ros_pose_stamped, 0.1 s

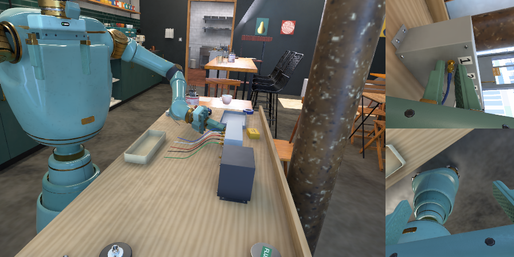R 385 -224 1161, 0 0 -100, 0 -100 0, 110. L 611 259 920, 98 -1 -18, 16 -44 88, 16. Base. Camera 947 -591 1255, -45 82 -35, 87 50 5
right_pose: {position: {x: 0.3852, y: -0.2235, z: 1.1612}, orientation: {x: 1.000, y: 0.000, z: 0.001, w: 0.000}}
right_gripper: {position: 0.1100}
left_pose: {position: {x: 0.6107, y: 0.2592, z: 0.9200}, orientation: {x: 0.655, y: 0.403, z: 0.539, w: 0.343}}
left_gripper: {position: 0.0155}
base: {forward: 0.0000, left: 0.0000, turn_left: 0.000}

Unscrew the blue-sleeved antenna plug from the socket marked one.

right_pose: {position: {x: 0.3850, y: -0.2236, z: 1.1612}, orientation: {x: 1.000, y: 0.000, z: 0.001, w: 0.000}}
left_pose: {position: {x: 0.6106, y: 0.2595, z: 0.9210}, orientation: {x: 0.693, y: 0.369, z: 0.552, w: 0.281}}
